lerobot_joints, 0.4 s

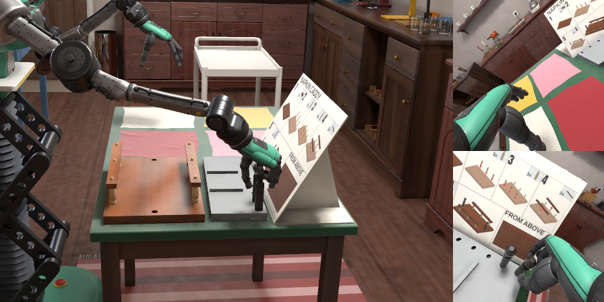R joints 54 28 -20 29 58 -49 -22, 636 -396 850, 1 20 -98, 100 -1 1, 22, tips 15 20 124, 15 74 125, 5 40 64, -10 38 59, -21 38 55. L joints 7 38 -2 129 30 -90 24, 417 263 992, 0 0 -100, -100 0 0, 96, tips 15 12 123, 21 -106 124, 4 -106 125, -13 -107 122, -28 -104 102. Torso joints 325. Base. Camera 385 -1682 1406, 12 93 -34, 99 -12 3
{"right_j1.pos": 54.1, "right_j2.pos": 28.1, "right_j3.pos": -20.1, "right_j4.pos": 29.4, "right_j5.pos": 58.0, "right_j6.pos": -48.8, "right_j7.pos": -21.9, "right_grip.pos": 23, "right_thumb_x.pos": 15.1, "right_thumb_y.pos": 20.0, "right_thumb_z.pos": 124.1, "right_index_x.pos": 15.0, "right_index_y.pos": 73.6, "right_index_z.pos": 125.2, "right_middle_x.pos": 5.4, "right_middle_y.pos": 40.4, "right_middle_z.pos": 64.1, "right_ring_x.pos": -9.5, "right_ring_y.pos": 37.5, "right_ring_z.pos": 59.3, "right_little_x.pos": -20.9, "right_little_y.pos": 37.6, "right_little_z.pos": 54.6, "left_j1.pos": 7.4, "left_j2.pos": 37.8, "left_j3.pos": -2.5, "left_j4.pos": 128.9, "left_j5.pos": 30.0, "left_j6.pos": -89.8, "left_j7.pos": 24.2, "left_grip.pos": 100, "left_thumb_x.pos": 15.0, "left_thumb_y.pos": 12.0, "left_thumb_z.pos": 123.1, "left_index_x.pos": 21.1, "left_index_y.pos": -105.7, "left_index_z.pos": 124.2, "left_middle_x.pos": 4.0, "left_middle_y.pos": -106.2, "left_middle_z.pos": 125.3, "left_ring_x.pos": -12.5, "left_ring_y.pos": -106.9, "left_ring_z.pos": 121.5, "left_little_x.pos": -28.1, "left_little_y.pos": -104.4, "left_little_z.pos": 102.2, "t1.pos": 324.7, "forward.pos": 0.0, "left.pos": 0.0, "turn_left.pos": 0.0}

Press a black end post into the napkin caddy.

{"right_j1.pos": 54.6, "right_j2.pos": 27.8, "right_j3.pos": -20.0, "right_j4.pos": 27.9, "right_j5.pos": 58.2, "right_j6.pos": -48.3, "right_j7.pos": -23.0, "right_grip.pos": 23, "right_thumb_x.pos": 15.2, "right_thumb_y.pos": 19.6, "right_thumb_z.pos": 124.6, "right_index_x.pos": 14.8, "right_index_y.pos": 73.7, "right_index_z.pos": 125.3, "right_middle_x.pos": 5.4, "right_middle_y.pos": 40.9, "right_middle_z.pos": 64.9, "right_ring_x.pos": -9.7, "right_ring_y.pos": 37.5, "right_ring_z.pos": 58.9, "right_little_x.pos": -20.5, "right_little_y.pos": 37.8, "right_little_z.pos": 55.0, "left_j1.pos": 7.4, "left_j2.pos": 37.8, "left_j3.pos": -2.5, "left_j4.pos": 128.9, "left_j5.pos": 30.0, "left_j6.pos": -89.8, "left_j7.pos": 24.2, "left_grip.pos": 100, "left_thumb_x.pos": 15.0, "left_thumb_y.pos": 12.0, "left_thumb_z.pos": 123.1, "left_index_x.pos": 21.1, "left_index_y.pos": -105.7, "left_index_z.pos": 124.2, "left_middle_x.pos": 4.0, "left_middle_y.pos": -106.2, "left_middle_z.pos": 125.3, "left_ring_x.pos": -12.6, "left_ring_y.pos": -106.9, "left_ring_z.pos": 121.5, "left_little_x.pos": -28.1, "left_little_y.pos": -104.4, "left_little_z.pos": 102.2, "t1.pos": 324.7, "forward.pos": 0.0, "left.pos": -0.1, "turn_left.pos": 0.0}
